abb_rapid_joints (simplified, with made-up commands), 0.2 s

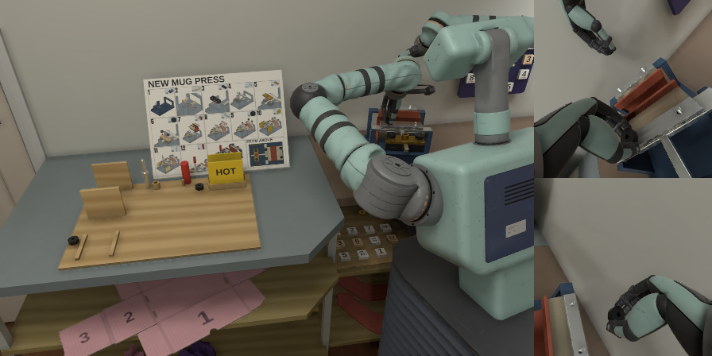R joints 138 72 -102 96 -111 77 -147, 634 -201 211, 0 0 -100, 100 0 0, 17, tips 13 23 104, 18 54 105, 4 53 105. L joints 118 35 -71 101 98 -100 107, 531 -79 138, 1 0 -100, -95 31 -1, 18, tips 13 -23 105, 18 -54 105, 4 -53 105. Torso joints 109. Base. Camera -412 688 688, 78 -30 -54, -38 -93 -3
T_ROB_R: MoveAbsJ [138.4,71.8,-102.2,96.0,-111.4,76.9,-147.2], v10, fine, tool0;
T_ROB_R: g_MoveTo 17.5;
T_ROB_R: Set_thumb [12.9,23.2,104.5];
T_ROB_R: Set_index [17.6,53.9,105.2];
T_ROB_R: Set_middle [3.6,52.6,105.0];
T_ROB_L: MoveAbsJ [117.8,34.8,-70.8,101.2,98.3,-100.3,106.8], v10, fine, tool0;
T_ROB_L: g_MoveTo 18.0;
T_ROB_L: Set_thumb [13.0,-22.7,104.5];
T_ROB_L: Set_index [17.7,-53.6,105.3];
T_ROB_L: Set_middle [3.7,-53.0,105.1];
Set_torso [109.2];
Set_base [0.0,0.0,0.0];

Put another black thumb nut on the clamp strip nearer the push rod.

T_ROB_R: g_MoveTo 2.6;
T_ROB_R: Set_thumb [13.9,35.3,101.4];
T_ROB_R: Set_index [17.1,45.5,102.5];
T_ROB_R: Set_middle [3.3,49.5,104.1];
T_ROB_L: MoveAbsJ [117.7,34.7,-70.9,101.3,98.0,-100.3,106.9], v10, fine, tool0;
T_ROB_L: g_MoveTo 3.1;
T_ROB_L: Set_thumb [14.2,-35.1,101.4];
T_ROB_L: Set_index [17.1,-44.9,102.5];
T_ROB_L: Set_middle [4.1,-49.1,103.5];
Set_base [-0.1,0.1,0.0];
